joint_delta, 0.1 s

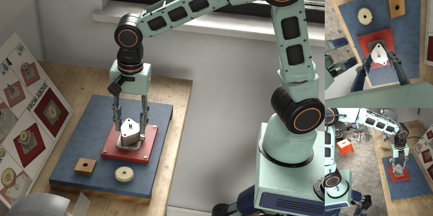R joints -25 13 -18 109 5 58 -88, 455 67 1005, 1 0 -100, 100 4 1, 52. Torso joints 320. Camera 212 973 1776, 14 -78 -61, -98 -20 4

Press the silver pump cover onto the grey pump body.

R502508502505502488498491
